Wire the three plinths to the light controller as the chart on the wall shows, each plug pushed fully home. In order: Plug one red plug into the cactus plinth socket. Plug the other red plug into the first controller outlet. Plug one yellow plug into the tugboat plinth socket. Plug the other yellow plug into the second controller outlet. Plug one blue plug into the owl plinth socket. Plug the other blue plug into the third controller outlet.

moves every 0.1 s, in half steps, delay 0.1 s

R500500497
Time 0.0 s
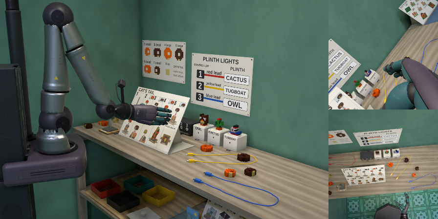C513 R491576579533525591594505465096t515488623i521606624m504606625r487607622l472604602e411485536

Rm500498500
Ri498500500m500481499r500489501l500498501
R498498499i496500500m500456485r500458494l502476507
Ri495500500m502444462r502436467l506446496
Rm502458456r503448447l507438468
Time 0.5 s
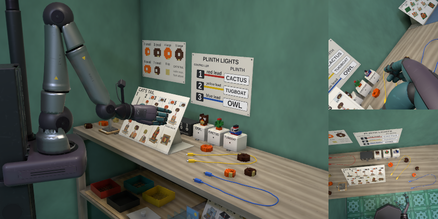C513 R491576579533525591594505465087t515488623i518605624m504574618r487579621l473590608e412485536

Ri498500500m502481468r502475456l504461454
Rl502488462
Rm500499493
Rm500500495r500501495l501501494
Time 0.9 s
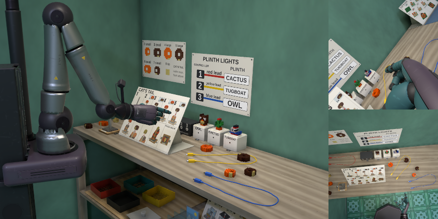C513 R491576579533526591594505465072t515488623i516605624m506543579r490539571l478539563e411485536

R501496498l500500498e502496501
R501484498e502486501
R500468497e502470501
R498452499e497456498
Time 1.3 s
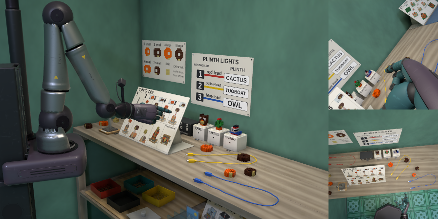C513 R492574579533525591594505465072t515488623i516605624m506544574r490540567l478539560e411484536

R498440499e487448488
R498440499e487448488
R500440497e488448489
R500448497e497450498
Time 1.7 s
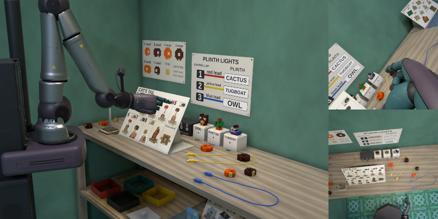C513 R491564580533525591594505465072t515488623i516605624m506544574r490540566l478539560e409476534

R500450497e502450501
R498450499e502450501
R498450499e503450502
R500450497e503450502
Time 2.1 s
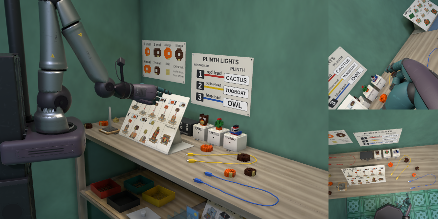C513 R491554580533526591594505465072t515488623i516605624m506544574r490540566l478539560e409466534

R500450497e503450502
R501456498e512450511
R500468500e520458517
hold
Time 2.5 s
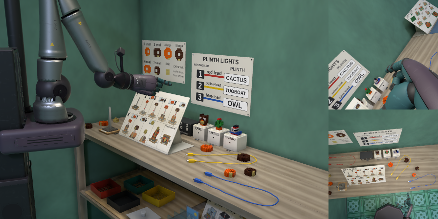C513 R492546579533526591594505465072t515488623i516605624m506544574r490540566l478539560e409457534

hold
hold
hold
hold
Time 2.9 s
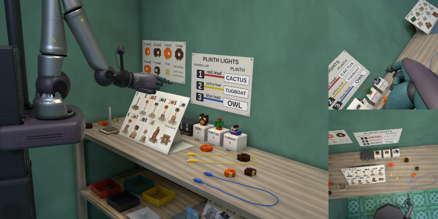C513 R492545580533526591594505465072t515488623i516605624m506544574r490540566l478539560e412454536

R500498497
B500501500
B503505500
B507512500
B511521500
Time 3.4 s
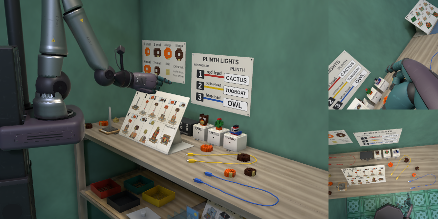C513 R492545580533525591594505465072t515488623i516605624m506544574r490540566l478539560e412454537

B515528500
B519535500
B522541499
B525547499
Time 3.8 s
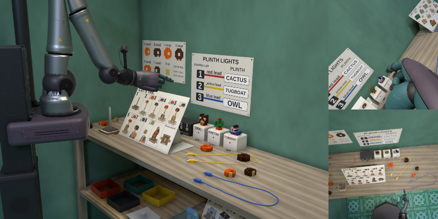C513 R494545593533525591594505465072t515488623i516605624m506544574r490540566l478539560e414454550

B528552499
B530556500
B532558500
B533560499
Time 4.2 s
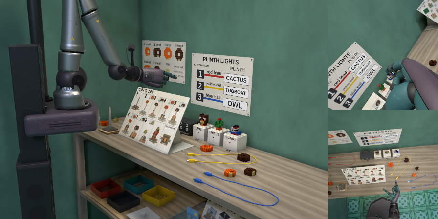C513 R499545617533525591593505465072t515488623i516605624m506544574r490540566l478539560e419454574

B533561499
B533561500
B532560500
B531558499
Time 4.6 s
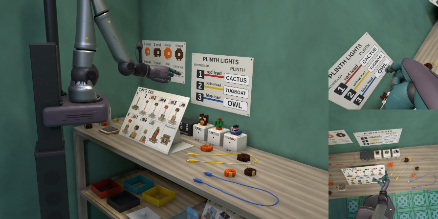C513 R505545647533526591593505465072t515488623i516605624m506544574r490540566l478539560e424454604

B529555499
B528551500
B525546500
B522541499
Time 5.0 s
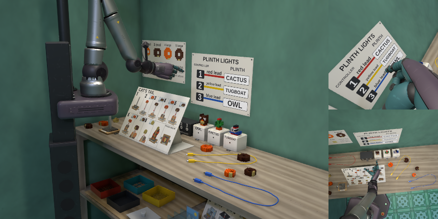C513 R510545674533526591593505465072t515488623i516605624m506544574r490540566l478539560e429454631

B518534499
B514527500
B510519500
B507512500
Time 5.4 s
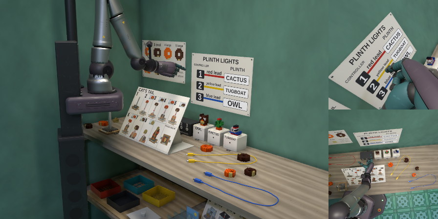C513 R513545691533526591593505464072t515488623i516605624m506544574r490540566l478539560e432454648

hold
hold
hold
hold
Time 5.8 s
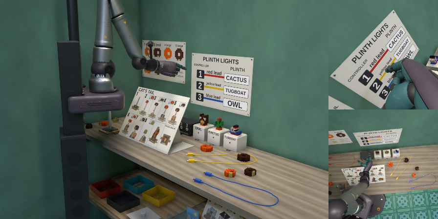C513 R514545694533525591593505464072t515488623i516605624m506544574r490540566l478539560e433454651

hold
hold
R496506519496492499500
R485522565484476501500
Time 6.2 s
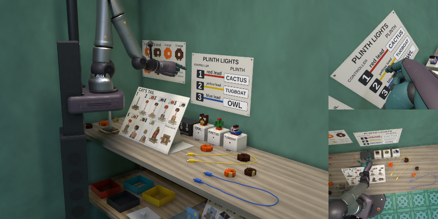C513 R514545694533526591593505464072t515488623i516605624m506544574r490540566l478539560e433454651

R463546629470452501500
R430570689457428498500
R385590728450410494500
R339600736449400488500
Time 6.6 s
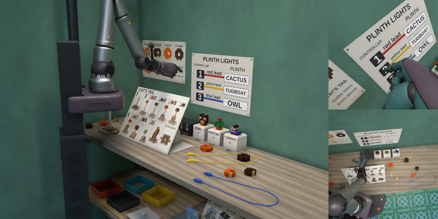C513 R507553714510540591599501488072t515488623i516606624m506544574r490540566l478539560e439456658

R303602718453400486500
R293590676463408486500
R318570625474426488500e512530573
R371546572484450491500e508522547
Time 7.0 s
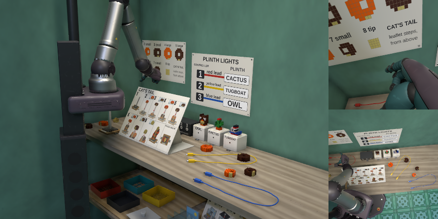C513 R475572753465565567588499547072t515488623i516606624m506544574r490540566l478539560e444461676

R433522531494474495500
R475506507
hold
hold
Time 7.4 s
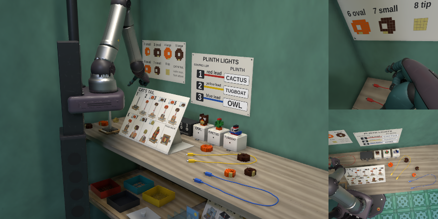C513 R458578762454571554576500565072t515488623i516606624m506544574r490540566l478539560e445464682

hold
hold
R498498496
hold
hold
R498498496
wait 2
R500498497
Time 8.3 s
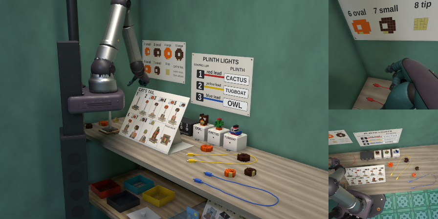C513 R457578762453570554576500566072t515488623i516606624m506544574r490540566l478539560e445464682

R500504503498500499500t500510501i500490501
R504518515497500498500t500512501i500489501
R508536533495502494500t500513501i500487501
R512556551493504493500t500512500i500487500
R515570565491504491500t500513500i500486500
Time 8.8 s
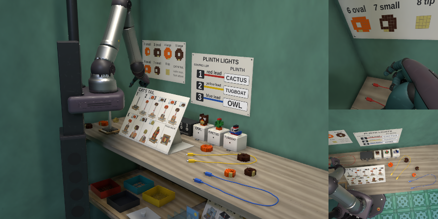C513 R458581765455572552576500565055t515499624i516594625m506544574r490540566l478539560e446466685

R516578571490504490500t500513500i500488500
R516580571490504490500t500512500i500488500
R516578571490506490500t500511500i499488500e479570586
R516578571490506490500t500509500i500489500e473572582
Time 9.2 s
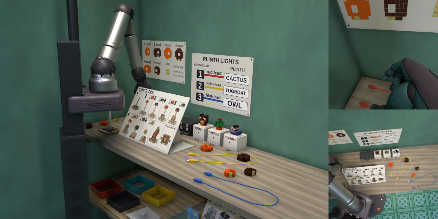C513 R461595777460577549577500564032t515514624i516578625m506544574r490540566l478539560e447476701

R516578571490506490500t500509500i500495500e469576577
R516578571490506490500t500501500i500498500
R517578572490506490500t501507498i501490498m500500499r500500499l501500499
R515574565490506490500t500502500i500498500m500500501l501500500
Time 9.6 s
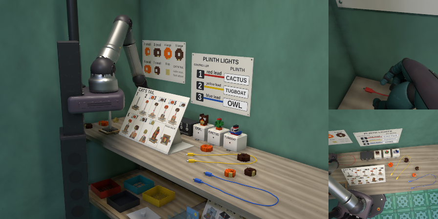C513 R465610790465583544579500561017t515524625i516569625m506543574r490540566l478539560e443490714

R512566551491504491500t501510498i501492498m500500499l500500499
R507554532t499500501i499503501m500500501l500500501
R504540515497502498500t500505499i500494499m500500499l500500499
R499526504t499497501i499504501m500500501l500500501
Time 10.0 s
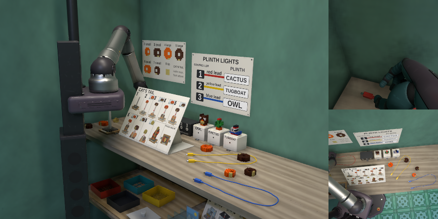C513 R468623800470587540580500559008t516530623i516562624m506543574r490540566l479539559e440503723

R500512500
R500504497
hold
hold
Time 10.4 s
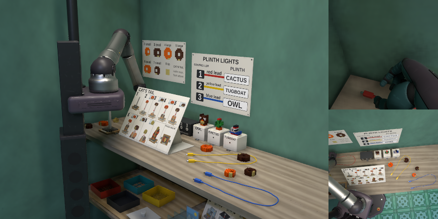C513 R468626801471587540581500559012t515528624i515566625m506543574r490540566l478539560e439506725

hold
R496514509503496500500
R492532521503492500500
R486546527
R482546524
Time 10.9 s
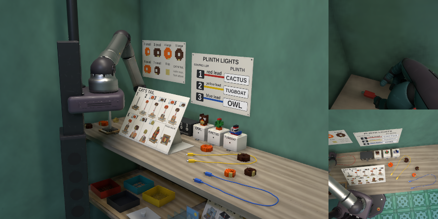C513 R467629803470587540579500561012t515528624i515566625m506543575r490540566l478539560e440509726

R483536517
R489524509
R495510504
R497504500
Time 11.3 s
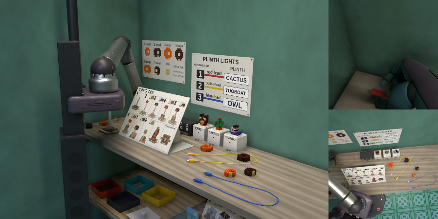C513 R465636807469587540579499562012t515528624i515566625m506543575r490540566l478539560e439517729

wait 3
R500498497
hold
hold
R500502497
R500504497
